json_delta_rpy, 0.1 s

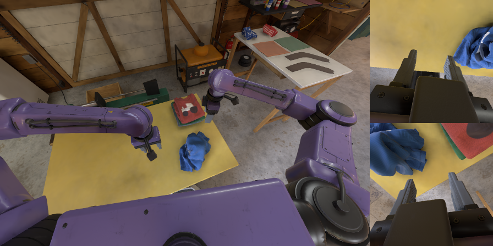R 463 -174 180, -2 8 -100, 98 -22 -4, 60. L 329 102 183, 0 0 -100, 14 -99 0, 51. Base. Head -8 58. Camera 119 -10 687, 53 -7 -85, -14 -99 0

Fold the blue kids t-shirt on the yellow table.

{"right": {"position": {"x": 0.1, "y": -0.7, "z": -1.9}, "rotation": {"roll": 0.3, "pitch": -0.3, "yaw": 3.7}, "grip": 0.61}, "left": {"position": {"x": -2.7, "y": -5.8, "z": -3.2}, "rotation": {"roll": 0.1, "pitch": 0.0, "yaw": -0.1}, "grip": 0.51}}
